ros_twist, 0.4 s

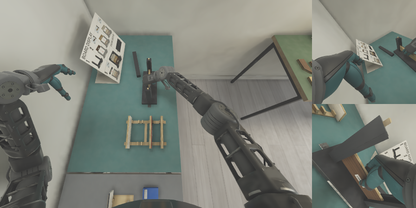R 664 46 71, 41 3 -91, -14 99 -3, 7, tips 16 35 124, 21 58 126, 4 56 125, -12 54 121. L 472 358 370, 6 -5 -100, -99 -9 -5, 96, tips 15 12 123, 21 -106 124, 4 -106 125, -13 -107 122. Base. Camera 217 0 789, 37 0 -93, 0 -100 0

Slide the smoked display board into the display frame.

right_twist: {linear: {x: 0.000, y: 0.001, z: -0.049}, angular: {x: 0.00, y: 0.00, z: 0.00}}
right_gripper: {position: 0.000}
right_thumb: {thumb_x: 0.000, thumb_y: 0.000, thumb_z: 0.000}
right_index: {index_x: 0.000, index_y: 0.000, index_z: 0.000}
right_middle: {middle_x: 0.000, middle_y: 0.000, middle_z: 0.000}
right_ring: {ring_x: 0.000, ring_y: 0.000, ring_z: 0.000}
left_twist: {linear: {x: 0.000, y: 0.000, z: 0.000}, angular: {x: 0.00, y: 0.00, z: 0.00}}
left_gripper: {position: 0.096}
left_thumb: {thumb_x: 0.000, thumb_y: 0.000, thumb_z: 0.000}
left_index: {index_x: 0.000, index_y: 0.000, index_z: 0.000}
left_middle: {middle_x: 0.000, middle_y: 0.000, middle_z: 0.000}
left_ring: {ring_x: 0.000, ring_y: 0.000, ring_z: 0.000}
cmd_vel: {linear: {x: 0.000, y: 0.000}, angular: {z: 0.000}}
